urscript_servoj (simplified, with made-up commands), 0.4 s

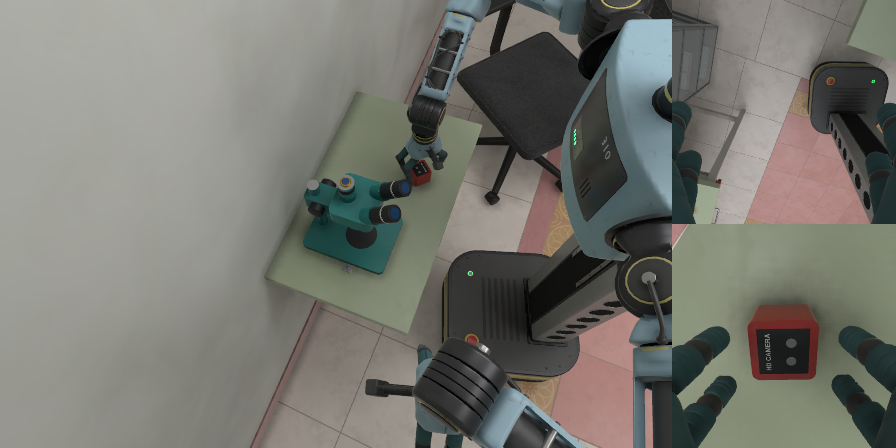R joints 80 52 -125 111 65 -54 42, 360 -223 71, 0 0 -100, 89 46 0, 67, tips 19 -42 131, 19 42 131, -19 41 131, -19 -41 131. L joints 44 87 -16 118 -78 115 -58, 353 390 446, 0 0 -100, 0 -100 0, 112, tips 19 66 131, 19 -66 131, -19 -66 131, -19 66 131. Torso joints 781. Base. Camera 421 436 1124, 13 -41 -90, -99 -10 -10
right: servoj([1.3951, 0.9089, -2.1759, 1.9408, 1.1335, -0.9389, 0.7380])
right: rq_move(101)
right: set_thumb([0.019, -0.042, 0.131])
right: set_index([0.019, 0.042, 0.131])
right: set_middle([-0.019, 0.041, 0.131])
right: set_ring([-0.019, -0.041, 0.131])
left: servoj([0.7637, 1.5235, -0.2843, 2.0557, -1.3642, 2.0085, -1.0154])
left: rq_move(0)
left: set_thumb([0.019, 0.066, 0.131])
left: set_index([0.019, -0.066, 0.131])
left: set_middle([-0.019, -0.066, 0.131])
left: set_ring([-0.019, 0.066, 0.131])
set_torso([0.781])
set_base([0.000, 0.000, 0.0000])

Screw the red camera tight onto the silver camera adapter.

right: servoj([1.3076, 0.8390, -2.1782, 1.8315, 1.0936, -0.8806, 0.7426])
right: set_middle([-0.019, 0.042, 0.131])
left: servoj([0.7633, 1.5250, -0.2843, 2.0563, -1.3631, 2.0074, -1.0155])
set_base([0.000, 0.000, 0.0001])
